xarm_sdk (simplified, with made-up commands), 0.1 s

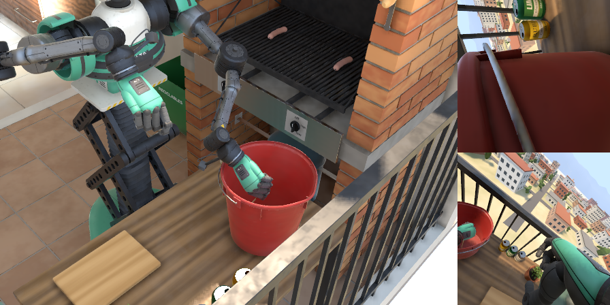R 516 -276 1263, 0 0 -100, 100 0 0, 34, tips 15 13 110, 16 81 111, 6 43 74, -10 40 66, -22 39 60. L 640 37 932, 32 74 -59, -82 53 22, 0, tips 18 -39 106, 19 -53 107, 7 -44 64, -10 -42 58, -22 -41 52. Camera 1277 -830 2017, -51 55 -66, 72 70 3
right.set_servo_cartesian([516.4, -276.5, 1263.2, -179.8, -0.2, 90.1])
right.set_gripper_position(297)
right.move_thumb(15.0, 13.4, 109.7)
right.move_index(15.7, 80.5, 110.7)
right.move_middle(6.3, 43.4, 74.1)
right.move_ring(-9.8, 40.1, 66.0)
right.move_little(-21.5, 38.9, 59.8)
left.set_servo_cartesian([640.0, 37.0, 932.2, 159.6, 50.7, -139.0])
left.set_gripper_position(0)
left.move_thumb(17.9, -39.4, 106.0)
left.move_index(19.2, -52.5, 107.4)
left.move_middle(6.6, -44.5, 64.1)
left.move_ring(-9.9, -42.4, 57.6)
left.move_little(-21.9, -41.4, 52.1)

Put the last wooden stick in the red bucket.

right.set_servo_cartesian([516.3, -276.2, 1263.4, -179.8, -0.2, 90.1])
right.move_thumb(15.7, 13.0, 109.9)
right.move_index(15.1, 81.1, 110.5)
right.move_middle(6.3, 43.7, 74.8)
right.move_ring(-9.9, 40.0, 65.9)
right.move_little(-21.4, 39.1, 59.2)
left.set_servo_cartesian([639.7, 36.9, 927.7, 159.8, 50.8, -139.0])
left.move_thumb(18.4, -42.2, 104.9)
left.move_index(19.4, -49.0, 105.4)
left.move_middle(6.6, -44.5, 64.0)
left.move_ring(-10.0, -42.6, 57.5)
left.move_little(-21.6, -41.5, 52.0)
